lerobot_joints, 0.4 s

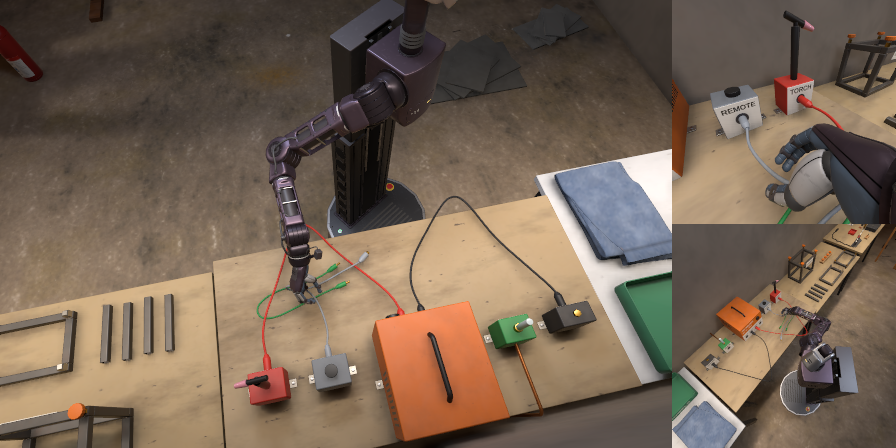R joints -49 44 51 97 51 -42 75, 267 -602 943, 59 20 -78, 13 -98 -15, 23, tips 13 22 105, 20 57 105, 5 57 106, -8 34 56, -18 33 50. Torso joints 761. Base. Camera 580 -763 2123, -34 28 -90, 69 72 -3
{"j1.pos": -49.3, "j2.pos": 44.3, "j3.pos": 50.8, "j4.pos": 96.6, "j5.pos": 50.9, "j6.pos": -42.3, "j7.pos": 74.7, "grip.pos": 28, "thumb_x.pos": 12.7, "thumb_y.pos": 21.8, "thumb_z.pos": 104.5, "index_x.pos": 19.7, "index_y.pos": 57.4, "index_z.pos": 104.8, "middle_x.pos": 5.4, "middle_y.pos": 57.3, "middle_z.pos": 105.5, "ring_x.pos": -8.3, "ring_y.pos": 33.6, "ring_z.pos": 55.9, "little_x.pos": -17.9, "little_y.pos": 32.8, "little_z.pos": 50.5, "t1.pos": 761.3, "forward.pos": 0.0, "left.pos": 0.0, "turn_left.pos": 0.0}

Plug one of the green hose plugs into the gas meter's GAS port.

{"j1.pos": -49.1, "j2.pos": 44.3, "j3.pos": 50.7, "j4.pos": 97.0, "j5.pos": 50.3, "j6.pos": -42.7, "j7.pos": 75.2, "grip.pos": 29, "thumb_x.pos": 12.8, "thumb_y.pos": 22.2, "thumb_z.pos": 104.1, "index_x.pos": 19.7, "index_y.pos": 57.6, "index_z.pos": 104.8, "middle_x.pos": 5.4, "middle_y.pos": 57.7, "middle_z.pos": 105.1, "ring_x.pos": -8.3, "ring_y.pos": 33.6, "ring_z.pos": 56.1, "little_x.pos": -17.8, "little_y.pos": 32.8, "little_z.pos": 50.5, "t1.pos": 761.3, "forward.pos": -18.9, "left.pos": -24.2, "turn_left.pos": -1.8}
